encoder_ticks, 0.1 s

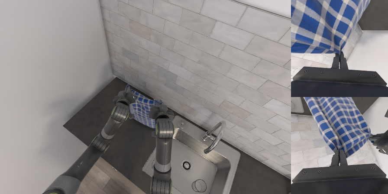R joints 81 -10 70 13 -84 17, 717 118 589, 71 50 -50, -45 86 22, 4. L joints 60 18 98 -17 -96 50, 713 325 559, 83 45 -34, -56 71 -43, 3. Torso joints 760. Camera 313 -25 1267, 49 28 -83, 56 -83 6
2971,1929,2844,2201,1087,2238,4,2726,2257,3168,1857,961,2621,3,760

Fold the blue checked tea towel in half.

2945,1925,2913,2236,1008,2243,0,2693,2257,3245,1853,904,2603,4,760
